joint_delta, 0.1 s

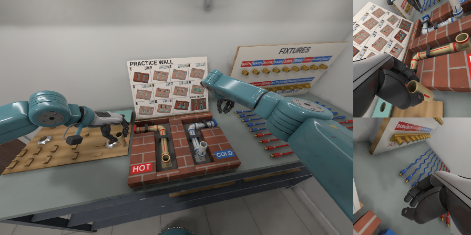R joints 89 15 -84 51 45 -102 107, 646 -252 98, -1 -3 -100, 28 -96 2, 11, tips 16 34 124, 24 60 125, 7 60 125. L joints 81 70 -74 126 75 -58 16, 447 226 134, 0 1 -100, -76 65 0, 21, tips 15 -28 124, 24 -64 126, 6 -64 125. Torso joints 298. Base. Head 0 43. Camera 154 0 508, 73 0 -68, 0 -100 0

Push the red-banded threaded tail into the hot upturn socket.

R500501500502500499501501t500500500i500500500m500499500 L513419497538467462558485t500484496i499510497m500507497 B500500500
